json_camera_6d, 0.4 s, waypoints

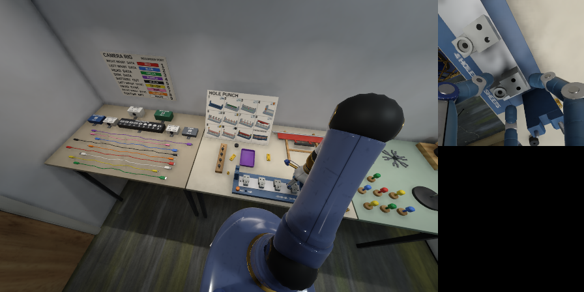R 379 191 764, -1 61 79, 94 -27 22, 54, tips 0 -35 147, 30 18 146, -30 17 147. Base. Camera 790, 0 -62 -79
{"arm": {"position": [0.379, 0.191, 0.764], "rotation": [-0.347, -0.745, 0.569, 0.938, -0.268, 0.220], "gripper": 0.054, "thumb": [0.000, -0.035, 0.147], "index": [0.030, 0.018, 0.146], "middle": [-0.030, 0.017, 0.147]}, "base": [0.000, 0.000, 0.000]}

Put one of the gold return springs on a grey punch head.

{"arm": {"position": [0.384, 0.159, 0.726], "rotation": [-0.347, -0.745, 0.569, 0.938, -0.269, 0.220], "gripper": 0.026, "thumb": [0.000, -0.020, 0.146], "index": [0.018, 0.010, 0.146], "middle": [-0.018, 0.010, 0.147]}, "base": [0.000, 0.000, 0.000]}
